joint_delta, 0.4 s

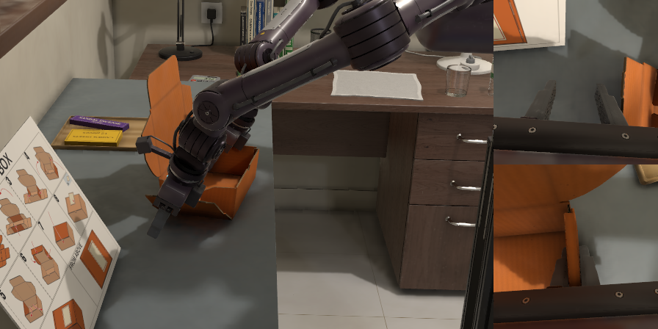R joints 64 18 -102 72 -44 -43 141, 569 -61 23, 49 -7 -87, -14 -99 0, 9. L joints 72 52 -104 72 -32 -1 104, 611 325 65, 41 -18 -89, -14 -98 14, 50. Torso joints 833. Base. Camera 349 1621 739, 7 -92 -39, -100 -9 2

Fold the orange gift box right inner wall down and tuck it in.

R495496483496529487495499 L501499500499499500500500 B500500500
